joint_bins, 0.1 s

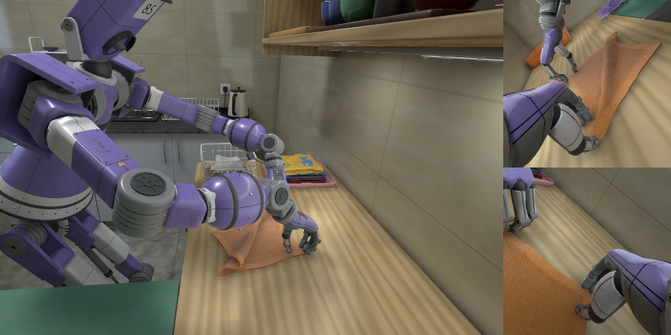R joints 87 39 -75 77 57 -45 23, 628 -169 17, -1 2 -100, 94 34 0, 27, tips 15 25 124, 21 67 125, 4 68 125, -13 68 122. L joints 90 22 -75 59 97 -57 -55, 586 33 19, 0 0 -100, -17 99 0, 26, tips 15 -26 124, 21 -67 125, 4 -67 125, -13 -69 121. Torso joints 427. Base. Camera 451 -825 528, 6 92 -38, 100 -5 4

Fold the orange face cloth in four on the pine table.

128 128 128 128 128 128 128 72 128 129 129 128 128 128 128 128 128 128 128 128 128 128 128 128 128 128 128 72 128 129 128 128 127 129 128 127 128 128 128 128 128 128 128 128
